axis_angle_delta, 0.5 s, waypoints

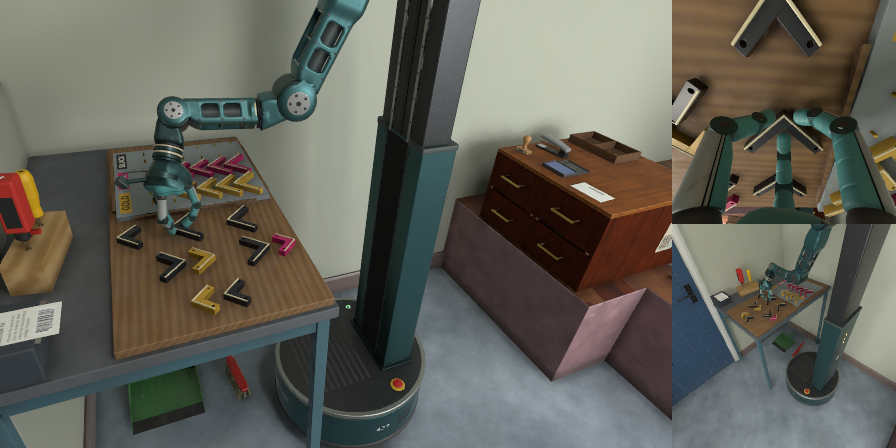R 516 24 901, 0 0 -100, -50 -87 0, 26, tips 0 -21 153, 19 11 152, -18 11 152. Base. Camera 559 945 1487, -37 -75 -55, -91 40 6

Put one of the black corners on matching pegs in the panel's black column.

position: 0.0 0.0 -0.6; rotation: 0.12 -0.99 -0.03 0.1; gripper: 0.5; thumb: 0.0 0.7 -0.2; index: -0.9 -0.6 -0.2; middle: 0.7 -0.4 -0.2
base: 0.0 0.0 0.0
